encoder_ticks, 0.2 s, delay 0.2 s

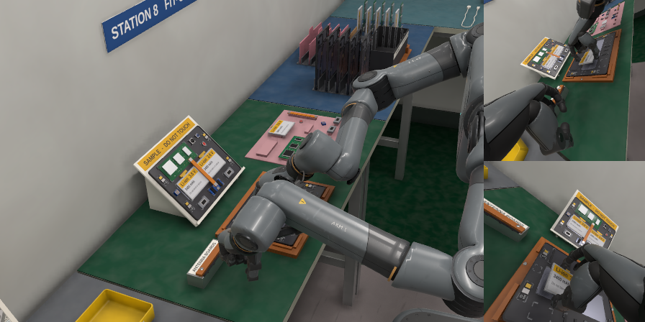R joints 69 2 -76 83 30 -98 104, 516 189 43, 1 -1 -100, 97 -24 1, 33, tips 16 12 124, 26 79 125, 6 45 63, -14 42 57. L joints -2 67 11 106 91 -74 -36, 501 428 76, 0 -1 -100, -70 71 0, 9, tips 17 -28 107, 26 -64 109, 6 -44 74, -13 -40 66. Torso joints 587. Base. Camera 184 1219 869, 31 -79 -53, -94 -34 -5
2838,2069,1180,2987,2392,930,3227,33,16,12,124,26,79,125,6,45,63,-14,42,57,2025,2810,2176,3255,3087,1207,1643,9,17,-28,107,26,-64,109,6,-44,74,-13,-40,66,587,0,0,2048

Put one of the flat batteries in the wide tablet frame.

2835,2064,1178,2978,2389,933,3230,19,19,23,123,25,68,124,6,45,63,-14,43,57,2025,2809,2176,3255,3087,1207,1643,10,17,-28,107,26,-64,109,6,-44,75,-13,-40,66,587,0,0,2048
